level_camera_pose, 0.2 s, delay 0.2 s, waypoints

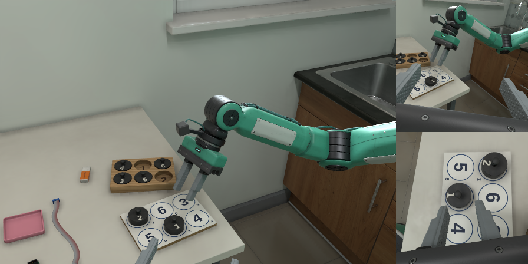R -11 619 717, -41 84 -35, -67 -1 75, 36. L 7 456 379, 23 13 96, 97 6 -24, 110. Camera 1521, 2 53 85, 100 -3 0
R497655429459584465433499575036 L502614345523513596597506476110

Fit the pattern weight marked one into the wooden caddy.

R498655427460584464433500574036
